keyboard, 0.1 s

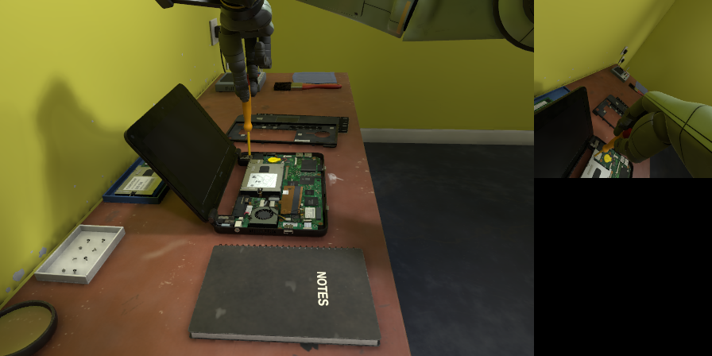R -47 190 670, 3 100 8, 8 -8 99, 3, tips 20 45 148, 31 66 150, 8 69 150, -14 52 67. Camera 359, -2 49 87, 100 4 0

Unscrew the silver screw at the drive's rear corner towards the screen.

> e6 x3
